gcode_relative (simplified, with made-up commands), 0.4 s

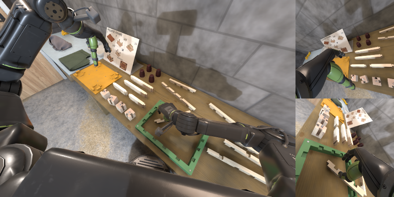R 371 -24 90, 18 -3 -98, 79 59 13, 40, tips 15 19 124, 24 74 125, 6 74 125, -10 40 66, -21 39 60. L 477 301 359, 0 0 -100, -100 0 0, 96, tips 15 12 123, 24 -105 124, 6 -106 125, -10 -40 66, -21 -39 60. Base. Camera 95 15 602, 59 11 -80, 19 -98 0

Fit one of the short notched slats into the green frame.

T1 G91 G1 X10.0 Y-22.0 Z-7.1 A-2.2 B-2.4 C-11.8 S39.7
T2 G91 G1 X0.4 Y0.3 Z-0.3
